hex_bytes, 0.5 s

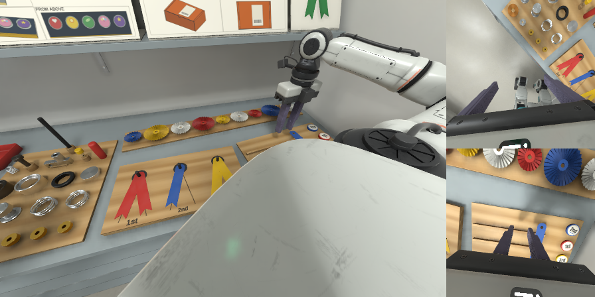R 227 343 442, -1 100 0, 93 1 37, 38. L -367 169 -43, 0 100 0, 35 0 94, 128. Base. Head -52 46. Camera 416, 0 72 70, 100 0 0

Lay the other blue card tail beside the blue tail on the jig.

7ECB2394A7F980282CB32800800800800800800000800800800800800
